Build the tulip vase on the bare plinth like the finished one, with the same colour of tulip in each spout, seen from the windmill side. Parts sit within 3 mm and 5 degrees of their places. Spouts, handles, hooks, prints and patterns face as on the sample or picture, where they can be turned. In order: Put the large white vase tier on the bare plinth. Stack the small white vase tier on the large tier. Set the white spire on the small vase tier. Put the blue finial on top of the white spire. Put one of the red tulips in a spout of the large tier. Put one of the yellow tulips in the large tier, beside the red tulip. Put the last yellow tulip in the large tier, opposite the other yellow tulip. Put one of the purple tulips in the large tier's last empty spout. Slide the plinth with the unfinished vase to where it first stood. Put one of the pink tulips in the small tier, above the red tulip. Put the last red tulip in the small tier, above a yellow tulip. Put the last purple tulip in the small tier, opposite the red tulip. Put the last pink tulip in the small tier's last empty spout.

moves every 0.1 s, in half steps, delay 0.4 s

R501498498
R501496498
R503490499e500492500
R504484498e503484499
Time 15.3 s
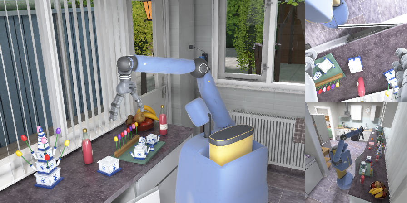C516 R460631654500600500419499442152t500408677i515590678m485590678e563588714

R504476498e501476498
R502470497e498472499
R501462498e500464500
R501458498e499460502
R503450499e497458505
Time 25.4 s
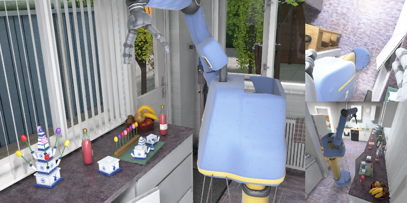C516 R490544582517594469412529537152t500408677i515590678m485590678e550496708

R436536568503582471500e494510556
R438542572504584472500e498510554
R440546575504584472500e496512557
R441550581504584472500e492514559
R442554584506582470500e491516557
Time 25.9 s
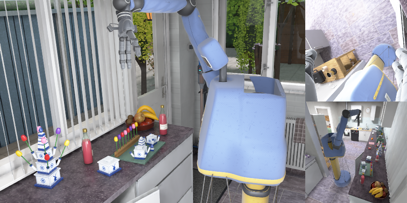C516 R472551598513590458470544585152t500408677i515590678m485590678e546498725

R446560589504582469500e492518555
R448564593506582470500e494518556
R456566595507582471500e495520554
R462568597507580471500e495520554
R468570599506578473500e497522551
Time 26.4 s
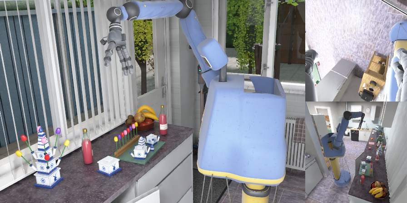C516 R455564620504588453550539577152t500408677i515590678m485590678e544502741

R473572602508578474500
R479574604508576474500
R486572601508574474500
R493572601509570475500
R498574600510568478500
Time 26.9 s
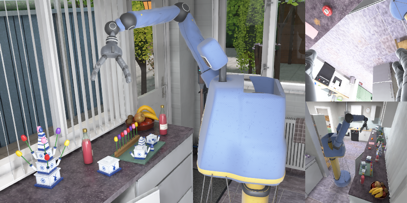C516 R443581644496589455595517527152t500408677i515590678m485590678e542508757

R503570596511566481500
R510566593511564481500
R514564591511562481500
R516562588511558483500
R519558583513554484500e494524534
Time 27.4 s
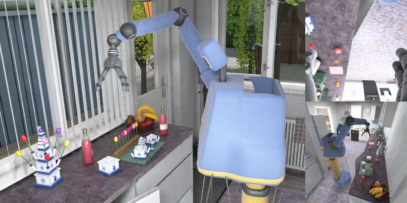C516 R438602673491593465591493459152t500408677i515590678m485590678e542515772

R524554576512550486500
R524552572512548486500
R525546567511544488500
R527540561511540491500
R527538557511538491500e499520523
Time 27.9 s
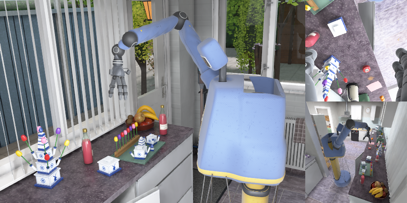C516 R441622702491597479547485413152t500408677i515590678m485590678e542522783

R526534551510534492500e497520522
R523530544510530492500e497518519
R522524539509526494500e497514515
R521520533508522496500e498514513
R520516528508518496500e498512513
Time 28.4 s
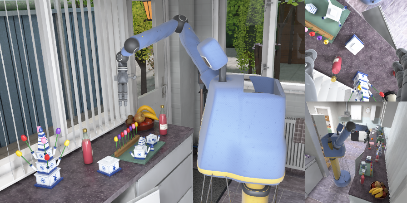C516 R447634719495599489510490401152t500408677i515590678m485590678e543527791

R516514520507514497500
R512508515506512499500
R509504508504508498500
R506502502
hold
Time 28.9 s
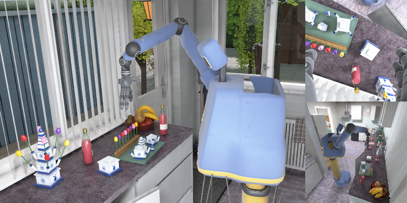C516 R453642732499600497483497402152t500408677i515590678m485590678e543531795

hold
hold
hold
hold
R504494493
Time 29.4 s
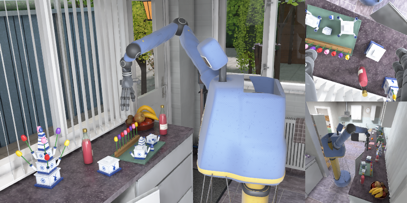C516 R455644735500600500477500403152t500408677i515590678m485590678e543532796

hold
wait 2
R504508498t500502500i500498500m500498500
R506522502t500511500i500489500m500489500
R513540506t500512500i500488500m500488500
R517556511t500510499i500489499m500489499
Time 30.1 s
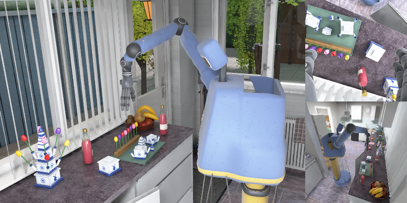C516 R455644735500600500477500403152t500408677i515590678m485590678e543531796

R517564514t500508499i500490499m500490499e493536532
R518568512t500506500i500489500m500489500e487552542
R519566511t500506500i500488500m500488500e481568550
R518568512t500507500i500488500m500488500e483562547
R516568513t500507500i500495500m500495500e489548534
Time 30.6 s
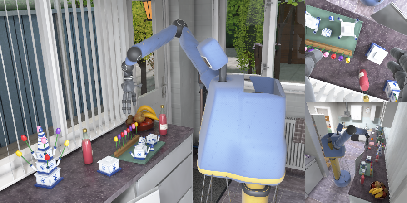C516 R457652737500600500477500403134t500421677i515577678m485577678e542536800

R518568512t500508500i500495500m500495500e491542528
R518568509t500508500e489552531
R516566508t500500501i500496500m500496500e486572543
R515566510t500508501i500490500m500490500e487572542
R515564510t500503500i500499500m500499500e490554529
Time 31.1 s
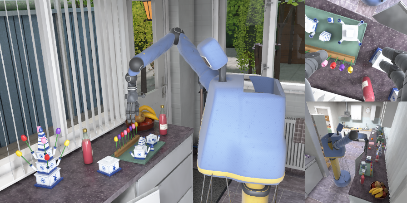C516 R461671741500600500477500403107t500431677i515561678m485561678e538549809

R514556507t500504499i500499500m500499500e494538520
R512552503t500500499i500505500m500505500e493534517
R511548502i500503500m500503500
R508548503e493552524
R507548504e493568532
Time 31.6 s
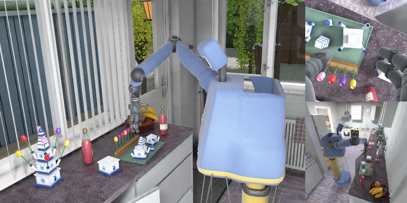C516 R465690745500600500477500403090t500441678i515553678m485553678e534564817

R507550504
R506548502
R504546498
R502538497
R503526495
